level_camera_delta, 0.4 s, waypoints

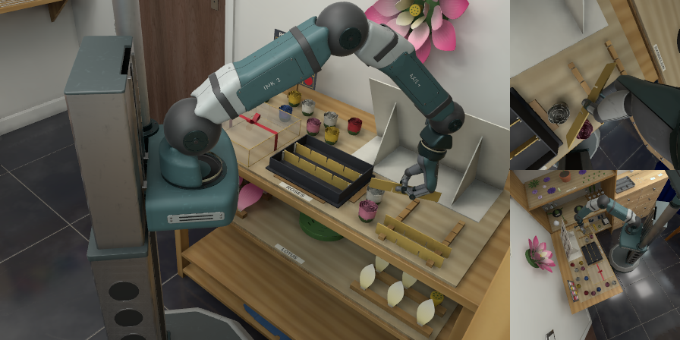R 405 753 960, -63 73 26, 63 68 -39, 0, tips 36 53 117, 21 47 121, 6 33 87. Base. Camera 859, 3 59 80, 100 -5 0

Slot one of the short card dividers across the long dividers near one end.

R464499537504463500500t495501500i500500500m500500500 B500500500
